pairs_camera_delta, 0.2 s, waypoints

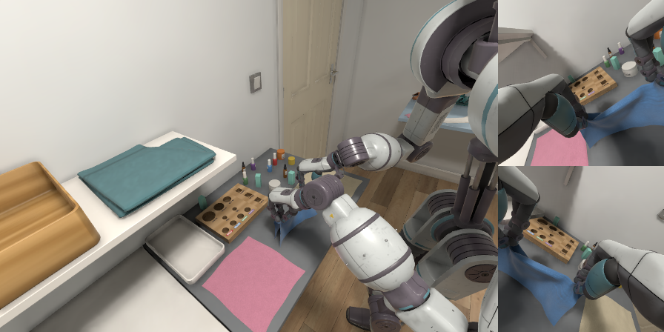R 229 88 949, -4 77 64, -80 -41 44, 0, tips 23 44 154, 30 62 155, 11 62 155. L 112 179 833, -4 76 65, 80 42 -44, 0, tips 21 -43 152, 30 -57 153, 9 -58 153. Base. Camera 755, -9 -82 -57

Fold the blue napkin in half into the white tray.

R: position x=-14 y=-8 z=-2 rotation rx=+0.2 ry=-0.7 rz=+0.0 thumb thumb_x=+4 thumb_y=+42 thumb_z=-20 index index_x=-3 index_y=-26 index_z=-13 middle middle_x=-4 middle_y=-14 middle_z=-8 | L: position x=-8 y=-5 z=-7 rotation rx=+1.1 ry=-2.9 rz=+0.6 thumb thumb_x=+5 thumb_y=-35 thumb_z=-15 index index_x=-2 index_y=+21 index_z=-11 middle middle_x=-1 middle_y=+10 middle_z=-6 | base forward=+0 left=+0 turn_left=+0.0
